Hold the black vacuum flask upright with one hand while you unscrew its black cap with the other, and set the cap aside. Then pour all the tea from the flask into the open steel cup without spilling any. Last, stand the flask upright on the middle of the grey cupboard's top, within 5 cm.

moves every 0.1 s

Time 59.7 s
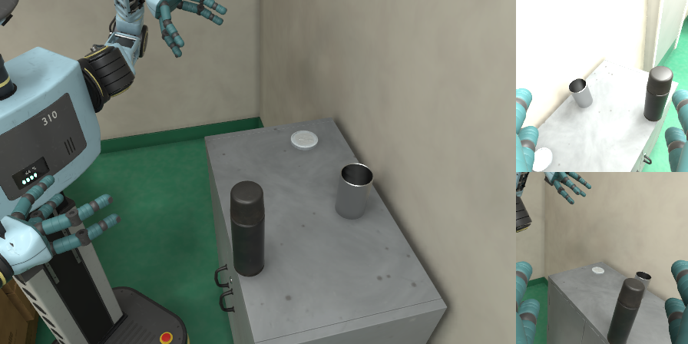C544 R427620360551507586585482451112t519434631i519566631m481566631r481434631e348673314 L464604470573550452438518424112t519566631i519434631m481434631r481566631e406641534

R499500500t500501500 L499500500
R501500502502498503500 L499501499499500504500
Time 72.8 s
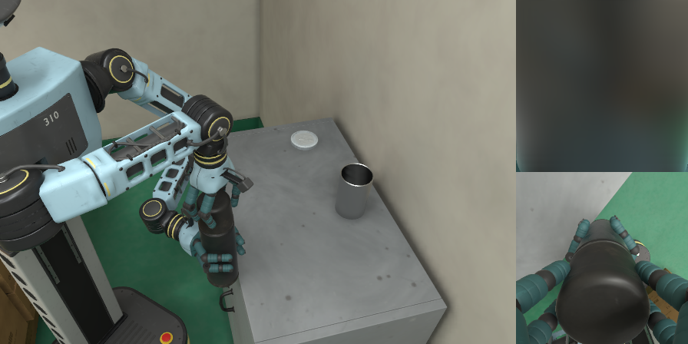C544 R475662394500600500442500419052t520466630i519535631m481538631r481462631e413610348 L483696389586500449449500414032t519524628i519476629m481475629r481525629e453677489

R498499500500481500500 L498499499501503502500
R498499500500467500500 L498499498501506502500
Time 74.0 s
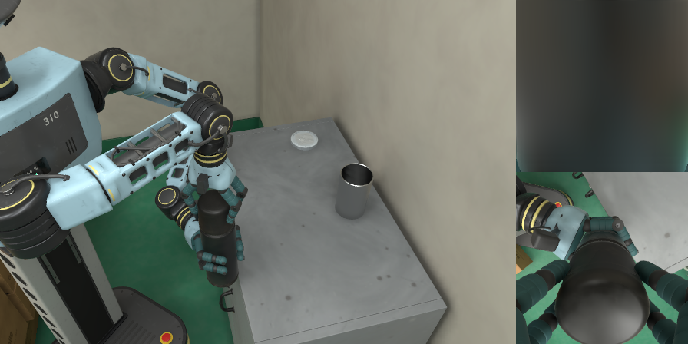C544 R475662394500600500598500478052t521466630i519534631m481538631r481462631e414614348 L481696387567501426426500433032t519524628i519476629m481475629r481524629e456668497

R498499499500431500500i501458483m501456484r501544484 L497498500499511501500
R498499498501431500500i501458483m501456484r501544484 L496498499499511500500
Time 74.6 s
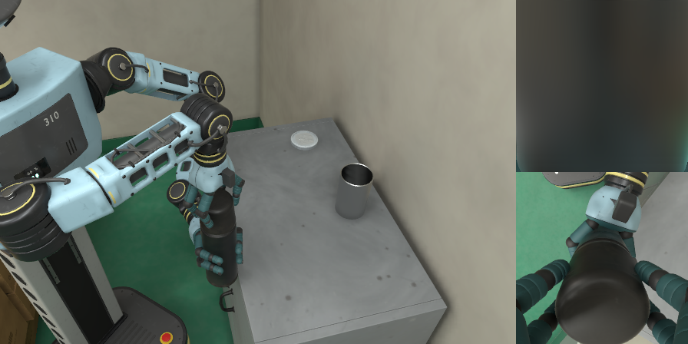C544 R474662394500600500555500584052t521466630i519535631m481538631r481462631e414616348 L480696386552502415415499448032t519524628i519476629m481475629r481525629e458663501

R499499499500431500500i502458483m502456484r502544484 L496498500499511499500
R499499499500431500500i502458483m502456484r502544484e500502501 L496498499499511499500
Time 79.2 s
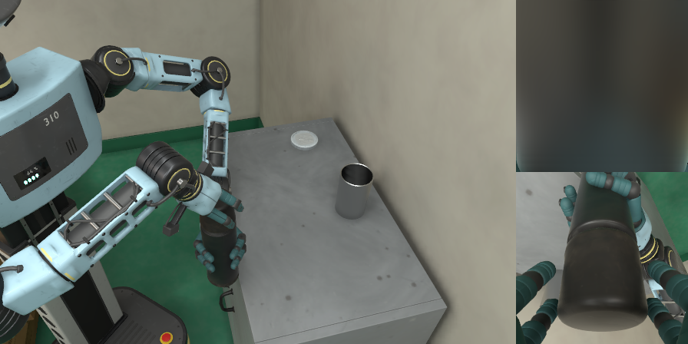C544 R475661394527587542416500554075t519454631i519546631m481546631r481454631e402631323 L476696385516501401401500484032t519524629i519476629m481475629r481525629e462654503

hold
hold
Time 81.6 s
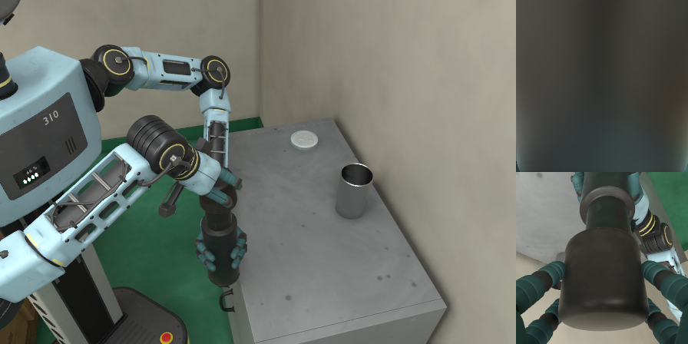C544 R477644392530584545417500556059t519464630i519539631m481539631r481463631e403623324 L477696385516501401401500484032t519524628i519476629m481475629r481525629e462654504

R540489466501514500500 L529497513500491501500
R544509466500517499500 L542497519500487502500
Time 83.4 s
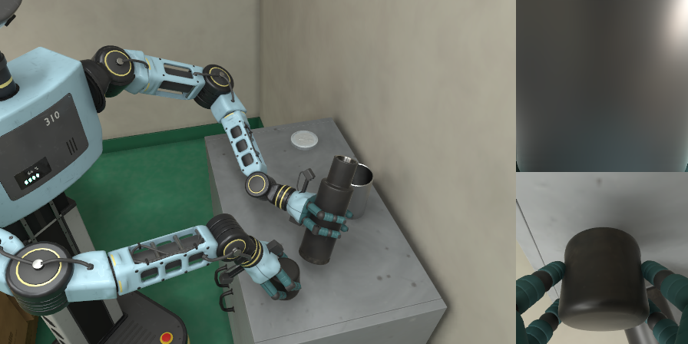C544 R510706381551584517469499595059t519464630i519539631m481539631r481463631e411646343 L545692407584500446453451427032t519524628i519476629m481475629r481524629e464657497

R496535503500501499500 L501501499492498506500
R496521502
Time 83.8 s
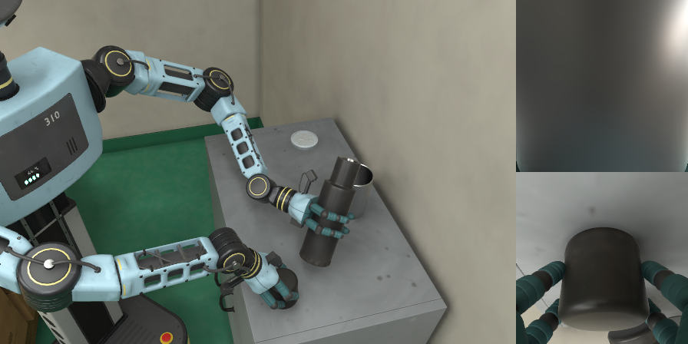C544 R509715382551584517469499595059t519464630i519539631m481539631r481463631e411651346 L545692407585500447457443430032t519524628i519476629m481475629r481524629e464658496

R497502500
hold
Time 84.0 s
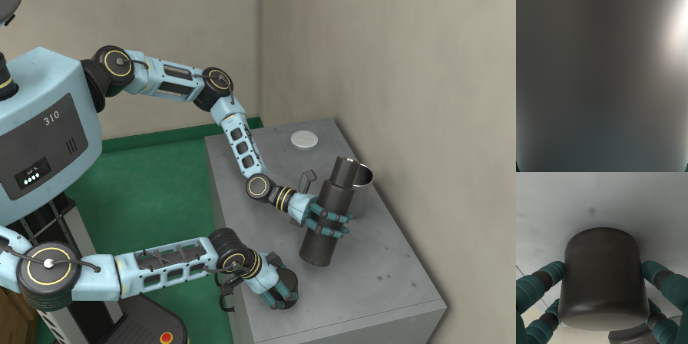C544 R509715382551584517469500595059t519464630i519539631m481539631r481463631e411651347 L545692407585500447457443430032t519524628i519476629m481475629r481524629e464658496

hold
Rt500522495i500465491m500465491r500534490 L499499500497500502500
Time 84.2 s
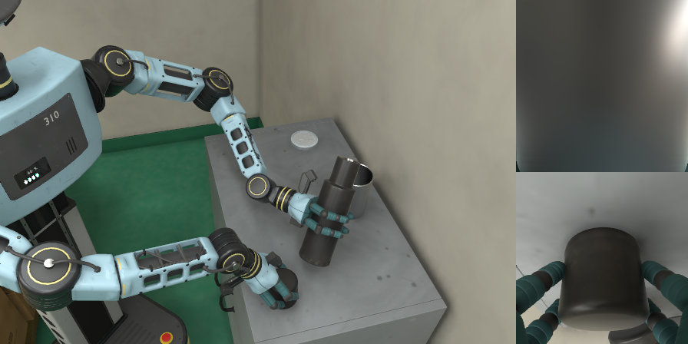C544 R509716382551584517469499595059t519464630i519539631m481539631r481463631e411651347 L545692407585501447457443430032t519524628i519476629m481475629r481524629e464658496

Rt500508499i500487499m500488499r500512499 L499499501493499504500
Rt500499500i500501500m500501500r500499500 L500502503488499508500
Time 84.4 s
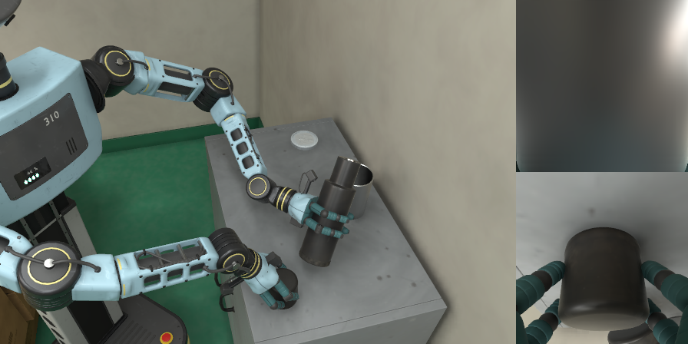C544 R509716382551584517469499595060t519463630i519540631m481539631r481463631e411651347 L545693407585500448458440432032t519524628i519476629m481475629r481524629e464659496

Rt500497500i500503500m500503500r500497500 L501504505484499510500
Rt500495500i500505500m500505500r500495500 L502506505482500512500
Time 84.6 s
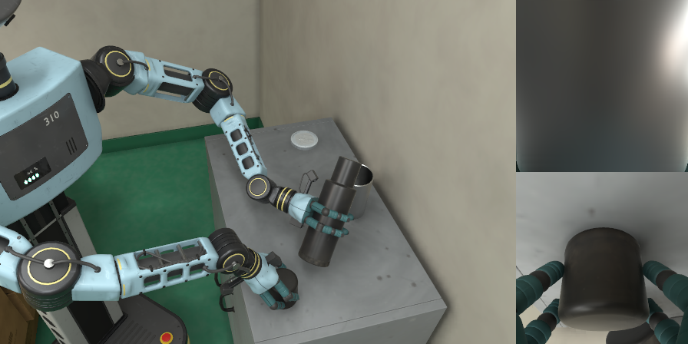C544 R509716382551584517470499595064t519462630i519542631m481541631r481460631e411651347 L546693408585500448462432437032t519524628i519476629m481475629r481524629e463660496

Rt499482501i500516500m500517500r500483500 L501506504480500513500
Rt499482501i500517500m500518500r500482500 L500502502480500513500
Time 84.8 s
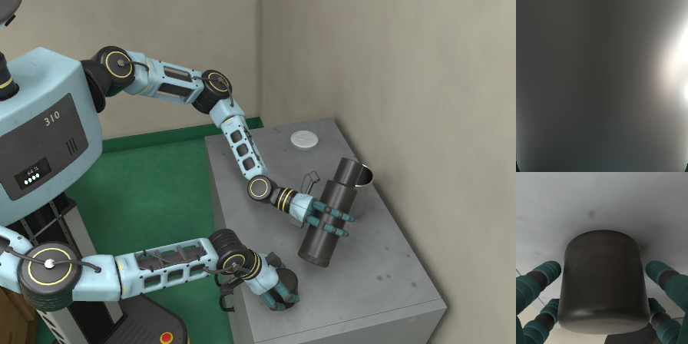C544 R509716382551584517469500595074t519456631i519546631m481546632r481456631e411651347 L546695409585500448467423446032t519524628i519476629m481475629r481524629e463661496

R497498500t499488500i500510499m500511499r500487499 L499498501480500513500e500502499
R497493500i500503500r500495500 L498491499480500512500
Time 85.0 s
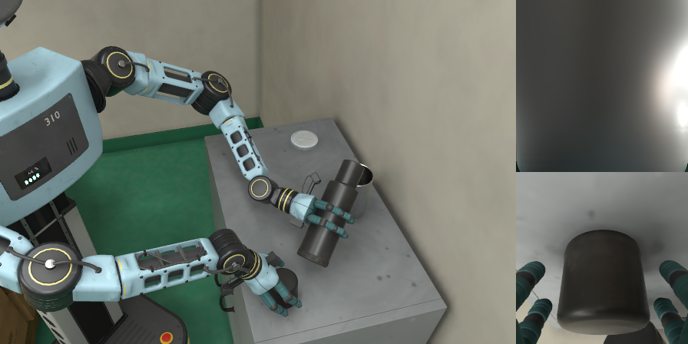C544 R509716382551584517469500595096t519444631i519557631m481557631r481445631e410651347 L547695409585501448473414456032t519524628i519476629m481475629r481524629e462661496

R497486500r500499500 L497486498481500512500
R495470500m500499500 L497482498482500511500
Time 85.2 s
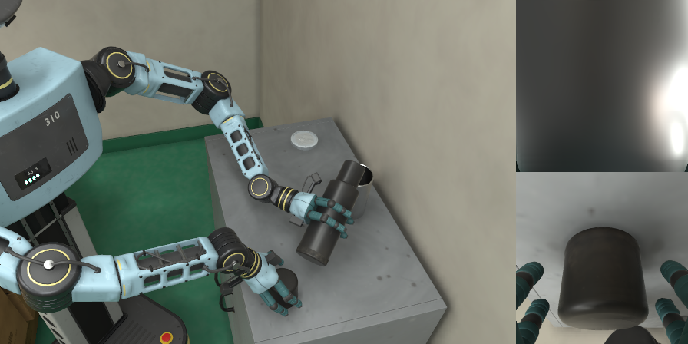C544 R509715382551584517469500595096t518444631i519557631m481557631r481443631e410650346 L547694409585500448480408466032t519524628i519476629m481475629r481524629e462661497

R493456501e501478483 L497482498484500510500
R488450501 L497482499486500509500
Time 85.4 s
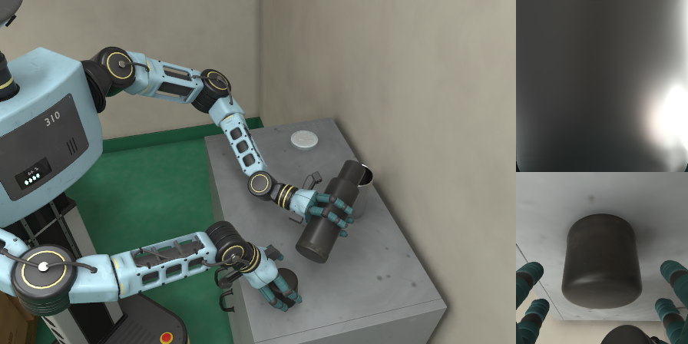C544 R509708382552584517470500595096t518444631i519556631m481556631r481443631e410648343 L546691408585500448485404476032t519524628i519476629m481475629r481524629e462660497

R484453503 L497483499488500508500
R481462504 L498484500489500507500
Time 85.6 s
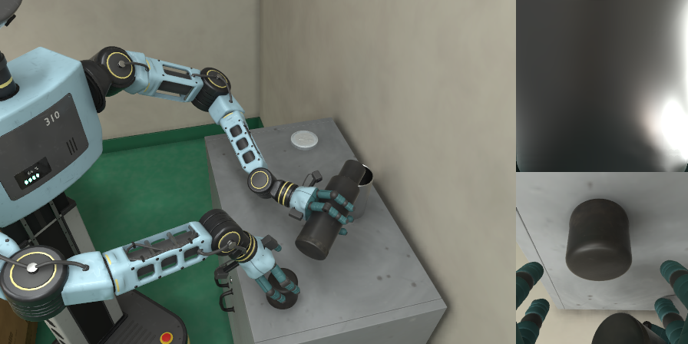C544 R507700382552584517470500595096t518444631i519556631m481556631r481443631e410643338 L546688408585500448490402483032t519524628i519476629m481475629r481524629e462660498

R480471504 L499485500491500506500
R480480504 L499487501492500505500
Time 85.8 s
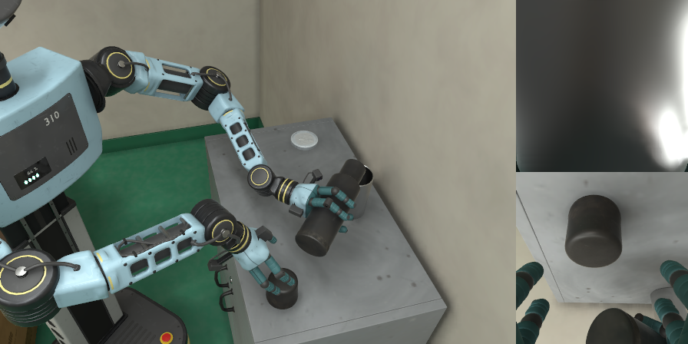C544 R504695383552584517470500595096t518444631i519556631m481556631r481443631e409641335 L546686408585500448494401489032t519524628i519476629m481475629r481524629e462659499

R481487504 L499487501492500505500
R482492504 L499488501492500505500
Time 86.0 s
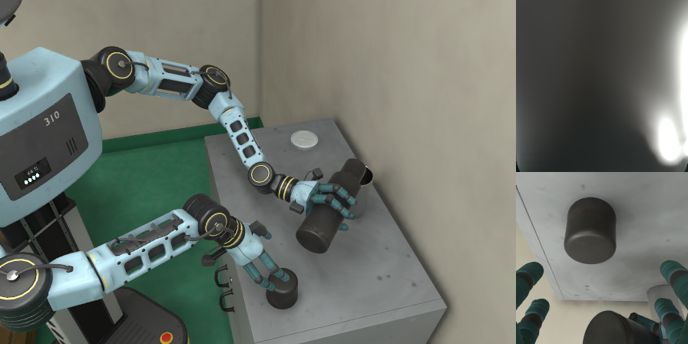C544 R501692384552584517470500595096t518444631i519556631m481556631r481443631e408640333 L546684408585500448497400494032t519524628i519476629m481475629r481524629e462659500

R484495504 L499487501493500505500e502494502
R487497502 L499487502493500505500e503494502
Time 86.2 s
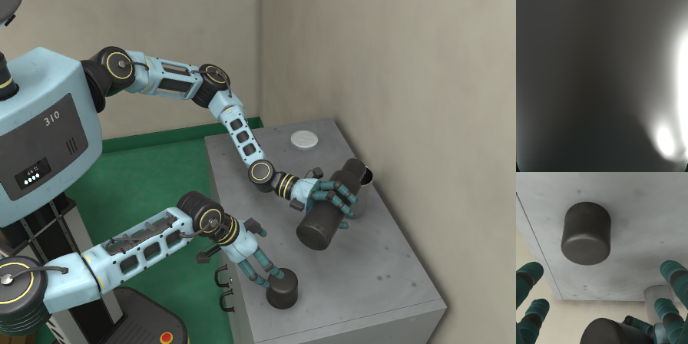C544 R498691385552584517470500595096t518444631i519556631m481556631r481443631e407639331 L547682409585500448500400499032t519524628i519476629m481475629r481524629e462658500

R491498502 L499487502493500505500e502494502
L499488502493500505500e501496502
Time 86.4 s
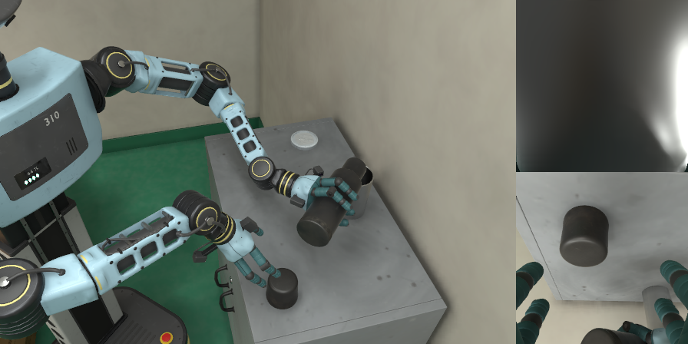C544 R497691385552584517469500595096t518444631i519556631m481556631r481443631e406639330 L547681409585500448502400503032t519524628i519476629m481475629r481524629e462657501

L500487502493500505500e501496502
R497500500 L500487503493500504500e501496502
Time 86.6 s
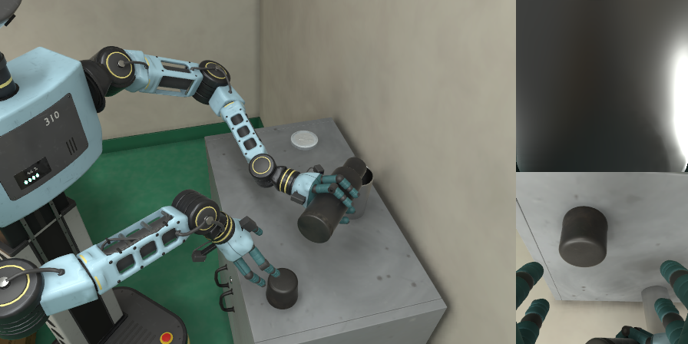C544 R496691385551584517469500595096t518444631i519556631m481556631r481443631e406639330 L547679409585500448505400508032t519524628i519476629m481475629r481524629e462656501

L500487503493500504500
L500487503493500504500
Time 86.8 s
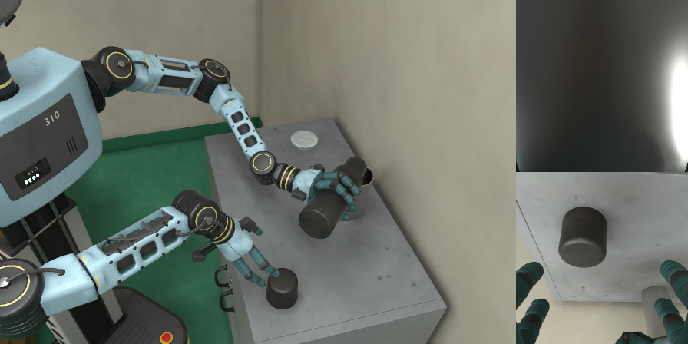C544 R496691385551584517469500595096t518444631i519556631m481556631r481443631e406639330 L547677410585500448508401512032t519524628i519476629m481475629r481524629e462655502

L500488503493500505500
L501488504493500505500
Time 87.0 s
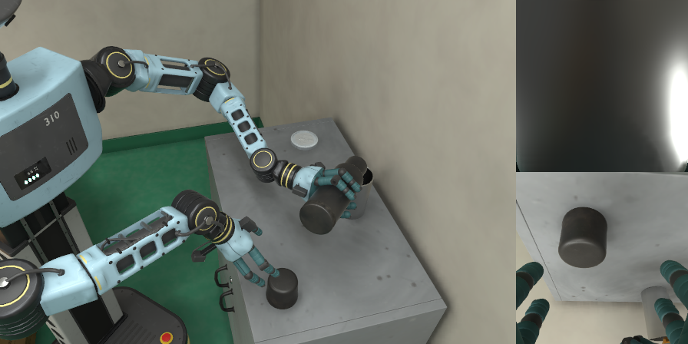C544 R496691385551584517469500595096t518444631i519556631m481556631r481443631e406639330 L548675410585500448510402517032t519524628i519476629m481475629r481524629e462655503

L501488504493500505500
L501488505493500505500
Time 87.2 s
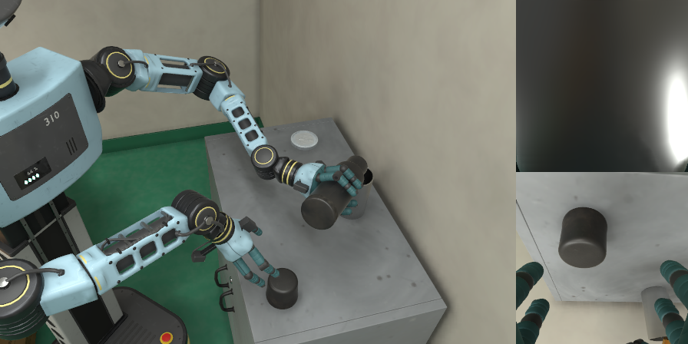C544 R496691385551584517469500595096t518444631i519556631m481556631r481443631e406639330 L548673411585500448513403521032t519524628i519476629m481475629r481524629e462654503

L501487505492500505500
L502486506491500506500
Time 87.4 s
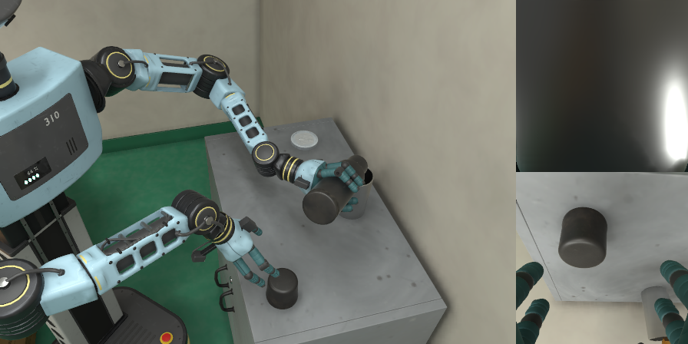C544 R496691385551584517469500595096t518444631i519556631m481556631r481443631e406639330 L549671412585500448516405526032t519524628i519476629m481475629r481524629e462653504

L503485508490500506500
L504483509488500507500
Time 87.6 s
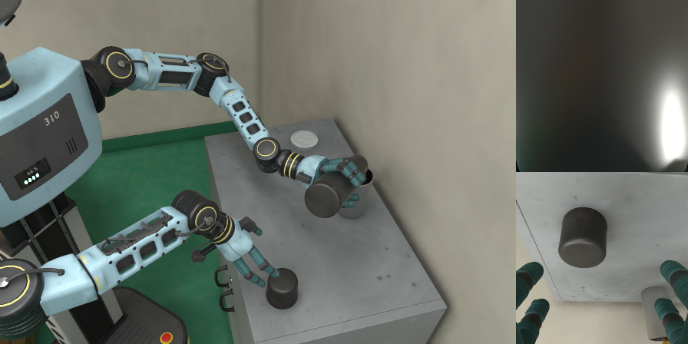C544 R496691385551584517469500595096t518444631i519556631m481556631r481443631e406639330 L549669413585500448520407531032t519524628i519476629m481475629r481524629e461652505

L505481511487500508500
L505481513486500509500
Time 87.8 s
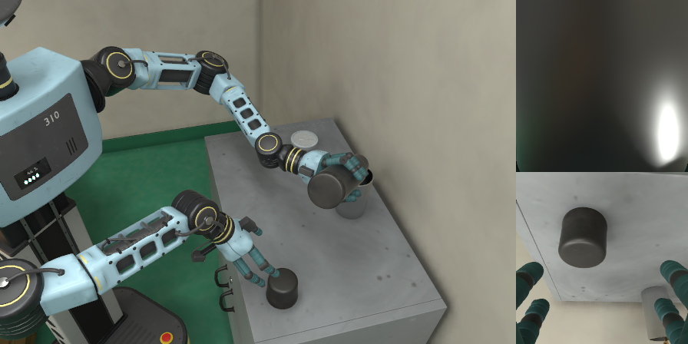C544 R496691385551584517469500595096t518444631i519556631m481556631r481443631e406639330 L551667415585500448524411538032t519524628i519476629m481475629r481524629e461651506

L506482514486500509500
L506483514487499508500
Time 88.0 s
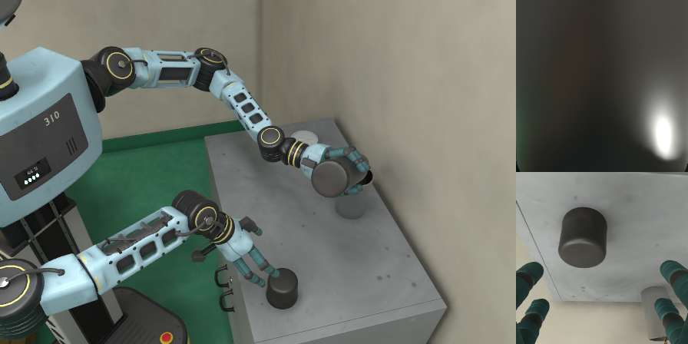C544 R496691385551584517469500595096t518444631i519556631m481556631r481443631e406639330 L552664417585500448529416546032t519524628i519476629m481475629r481524629e461650508

L506485513488499507500
L505488510490500506500
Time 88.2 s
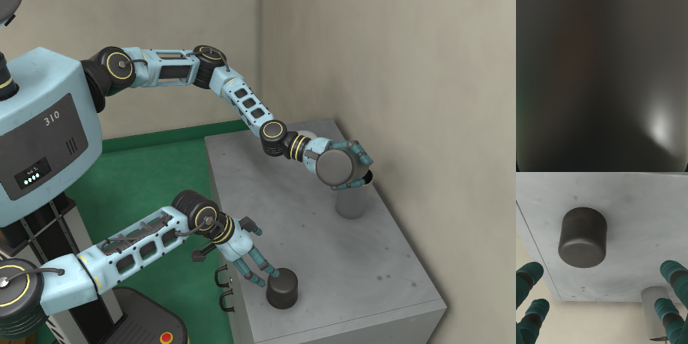C544 R496691385551584517469500595096t518444631i519556631m481556631r481443631e406639330 L553661420585500448532421552032t519524628i519476629m481475629r481524629e460649509

L503492507493500504500
L501495504
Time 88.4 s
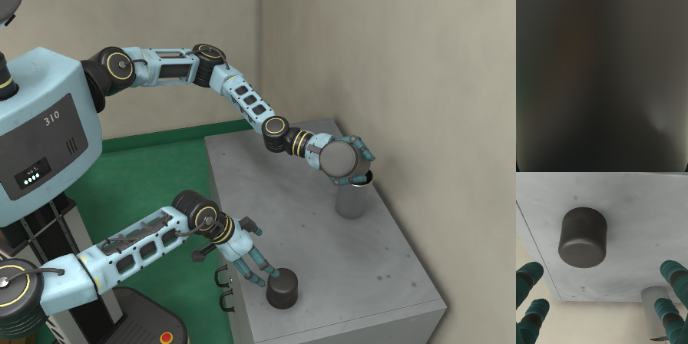C544 R496691385551584517469500595096t518444631i519556631m481556631r481443631e406639330 L554660421585500448534425556032t519524628i519476629m481475629r481524629e460648509

L499497502499500501500
hold
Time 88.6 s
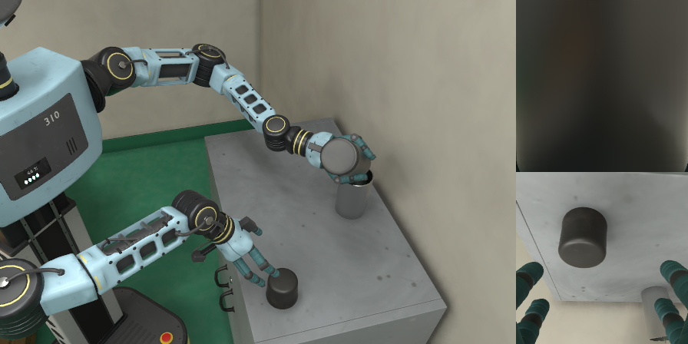C544 R496691385551584517469500595096t518444631i519556631m481556631r481443631e406639330 L555660422585500448535426557032t519524628i519476629m481475629r481524629e460648510

hold
hold
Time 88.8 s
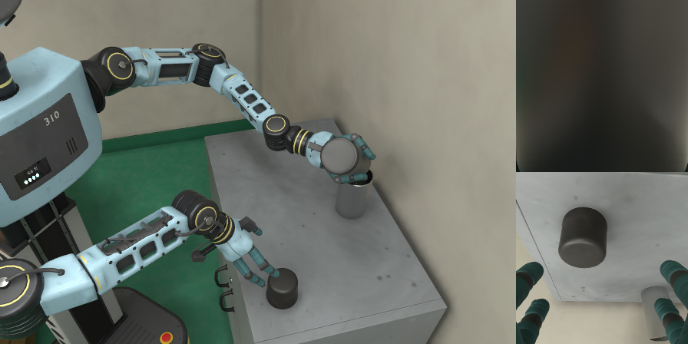C544 R496691385551584517469500595096t518444631i519556631m481556631r481443631e406639330 L555659422585500448535426557032t519524628i519476629m481475629r481524629e460648510

hold
hold
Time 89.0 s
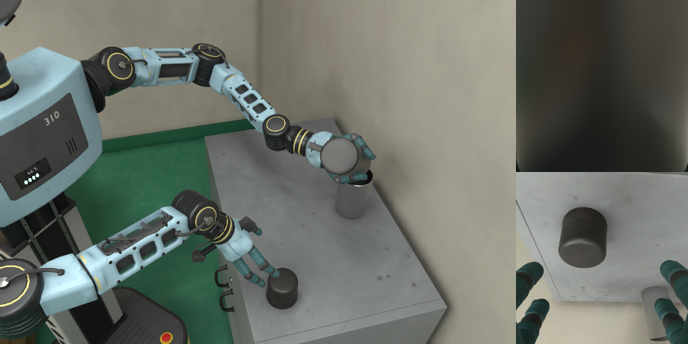C544 R496691385551584517469500595096t518444631i519556631m481556631r481443631e406639330 L555659422585500448535426557032t519524628i519476629m481475629r481524629e460648510

L497498500
L497498500500500501500
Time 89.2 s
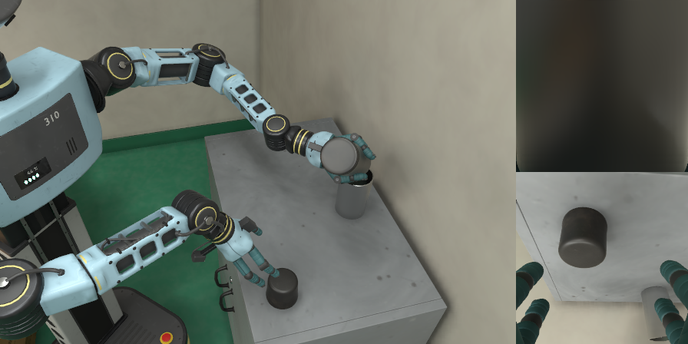C544 R496691385551584517469500595096t518444631i519556631m481556631r481443631e406639330 L555659422585500448535426557032t519524628i519476629m481475629r481524629e460648510

hold
hold
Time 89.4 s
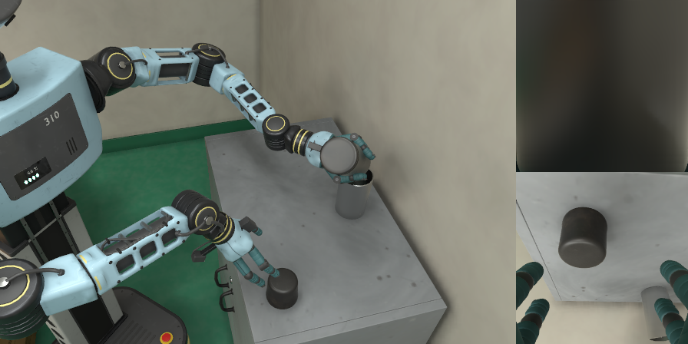C544 R496691385551584517469500595096t518444631i519556631m481556631r481443631e406639330 L554659422585500448535426557032t519524628i519476629m481475629r481524629e460648510

hold
hold
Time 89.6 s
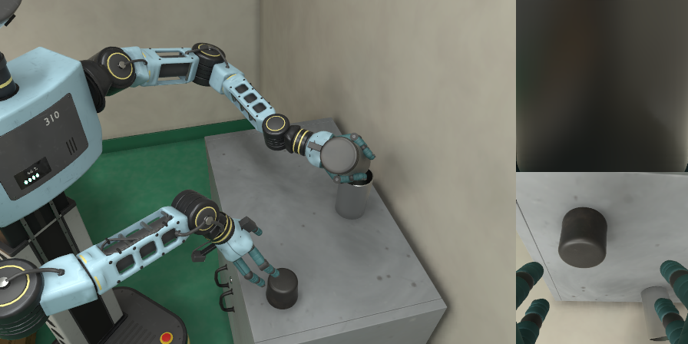C544 R496691385551584517469500595096t518444631i519556631m481556631r481443631e406639330 L554659422585500448535426557032t519524628i519476629m481475629r481524629e460648510

hold
hold
